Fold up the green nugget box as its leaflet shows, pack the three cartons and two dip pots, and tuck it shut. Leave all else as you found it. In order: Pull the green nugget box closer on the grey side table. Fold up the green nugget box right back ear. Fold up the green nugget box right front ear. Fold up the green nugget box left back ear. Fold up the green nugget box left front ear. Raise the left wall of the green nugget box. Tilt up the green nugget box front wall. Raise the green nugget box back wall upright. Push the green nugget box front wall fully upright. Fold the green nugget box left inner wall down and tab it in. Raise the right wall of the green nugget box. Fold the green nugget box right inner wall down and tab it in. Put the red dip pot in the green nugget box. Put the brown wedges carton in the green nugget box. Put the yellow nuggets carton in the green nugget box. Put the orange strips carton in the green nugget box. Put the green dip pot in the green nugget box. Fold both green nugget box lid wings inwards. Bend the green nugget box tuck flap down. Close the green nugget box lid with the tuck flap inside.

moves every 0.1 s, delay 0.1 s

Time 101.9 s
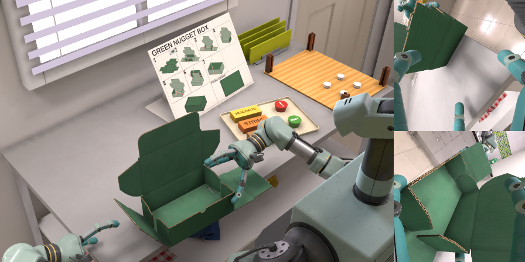C539 R515765522424530443436452560142t500412643i569540647m414551635e618765518 L442775467573542554534546418123t500570647i560465646m440465647e460734403

L515500507t500494501i494503501m504503501e506514497
L520500511500500499500t500486501i483509502m515509502e508517495
L524501513t500497500i497502500m503502500
L525500514500500500500i499501499m502501499
L526497515499500502500t500503499
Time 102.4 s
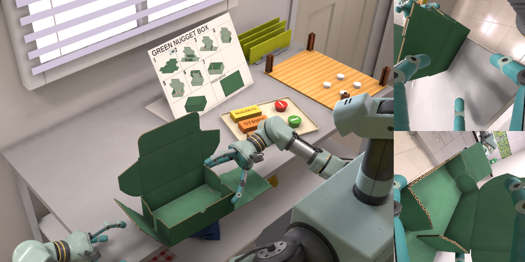C539 R515765522424530443436452560142t500412643i569540647m414551635e618765518 L449776472574541553534545418106t500562647i552470647m448470647e462741399

L527493516498500504500t500499499i499501499m501501499
L528490517497500505500t500497500i499501500m501501500
L528487518496500506500t500490500i488507500m512507500
L528485519495500507500t500480499i475514497m525514497
L528485519495500507500t500478498i472516495m528516495
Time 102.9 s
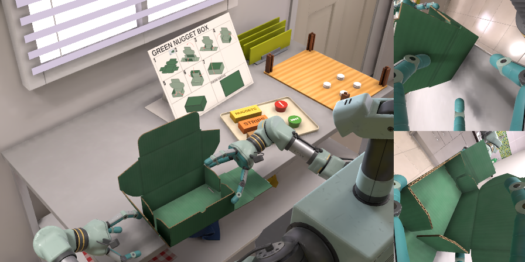C539 R515765522424530443436452560142t500412643i569540647m414551635e618765518 L459772479570550551531543415070t500547646i535480645m464479646e464745395

L526485518495500508500t500474495i472516491m529517491
L524486516495500508500t500506501i512493502m489493502
L519488512494500508500t500515502i522488504m479488504
L514489509494500509500t500506502i514492505m487492504
L510491506493500509500t500504501i511493502m492495501
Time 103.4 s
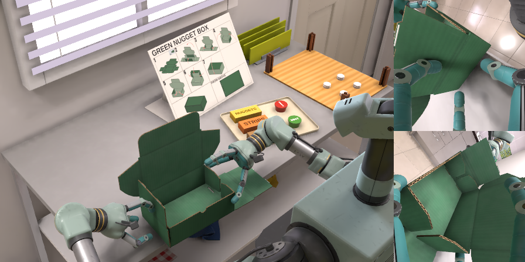C539 R515765522424530443436452560142t500412643i569540647m414551635e618765518 L467768484565560547527540412074t500547646i538478646m461478646e464744395

L508491505493500510500t500499500i505497501m499500500
L508492504493500510500
L508493504492500510500t500499500i501499500m501501500
L510493505491500512500t500494499i493504499m507504499
L511495507489500514500t500488498i485509497m515508497
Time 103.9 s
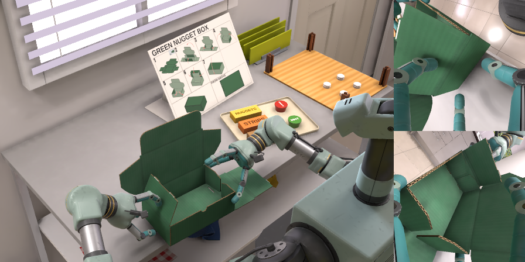C539 R516765522424530443436452560142t500412643i569540647m414551635e618765519 L469766486555574539521534408066t500542646i533481646m464479646e461739397

L514497509488500517500t500480495i477513493m524514493
L515501510487500518500t500501501i503498502m499499501
L516506510487500517500t500507502i512493504m491495503e501491527
L515510510489500516500t500507503i518490506m489494504
L514513509490500514500t500501501i518490505
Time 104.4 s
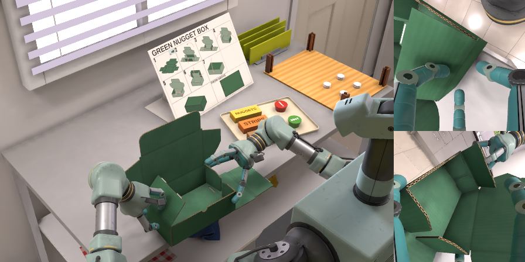C539 R516765522424530443436452560142t500412643i569540647m413551634e618765519 L473768489536589526515522404056t500539647i528484645m467481647e460734405

L512514507491500513500t500501500i511493504
L507513504491500512500t500499500m501500500
L505510501491500512500
L502507500493500509500t500498500i499500500
L501504499495500506500i498501500
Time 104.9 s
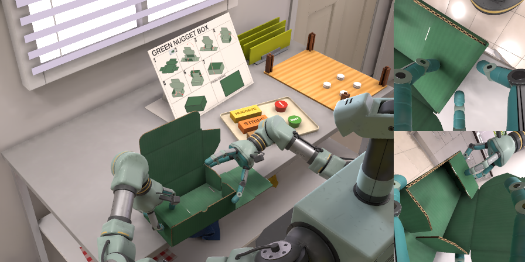C539 R516765522424530443436452560142t500412643i569540647m413551635e618765518 L476772490523596517512515402062t500537647i536479647m468481647e461732412

Li497501500
Li497501500
Li496502500
hold
Li496502499
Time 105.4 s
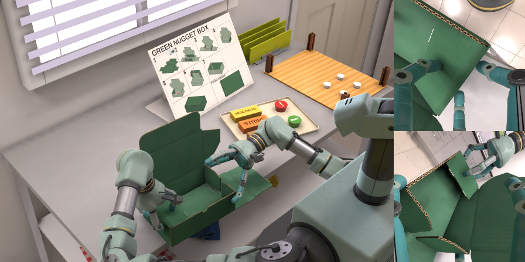C539 R515765522424530443436452560142t500412643i569540647m413551635e618765518 L476772490521597515512513402060t500537647i534480647m468481647e461732413

Li496502499
L500501498t500501500
L501503499498500503500
L502506499496500506500m499500500
L503513500493500510500
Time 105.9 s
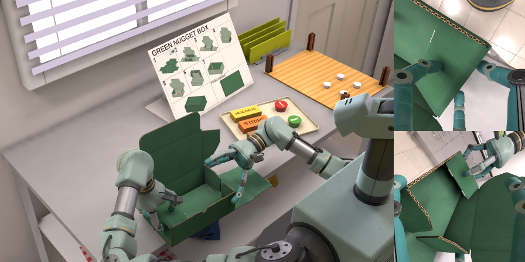C539 R515765522423530443436452561142t500412643i569540647m413551635e618765518 L476773490519597514512512401059t500538647i533481646m468481647e461731414

L504519501491499512500t500496500i499500500m503502500
L504523501489499515500t500494499i493504499m508505498
L503523501488499516500
L502519500490500514500t500495498i492505498m508504498
L502514500493500510500t500494499i494504499m506502499
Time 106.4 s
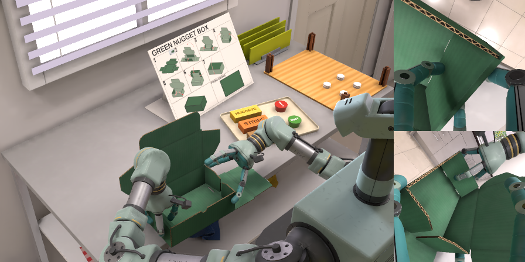C539 R515765522423530443436452561142t500412643i569540647m413551635e618765518 L476781491501600501512500401046t500532646i527484645m473486645e464731421

L501507500496500506500t500494499i495503499m506501499
L500503500t500494499i495503499m507502499
Lt500493499i494504499m508503499
L499500499t500493498i494504498m509503498
Lt500492498i492504498m509504497
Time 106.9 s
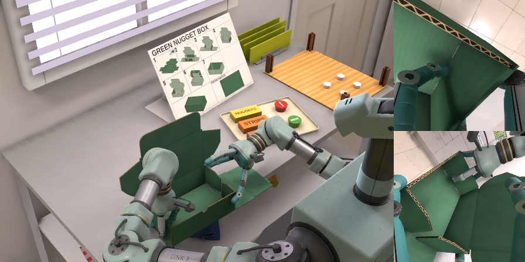C539 R515765522424530443436452560142t500412643i569540647m413551635e618765518 L475784491495600497512497401031t500525644i520489644m480490644e465731423

L499498499t500492498i491504498m510504497
Lt500492498i491505497m510504497
L499497500t500492498i491505497m510504497
L499497500t500491497i490505496m511505496
Lt500491497i490505496m511505495
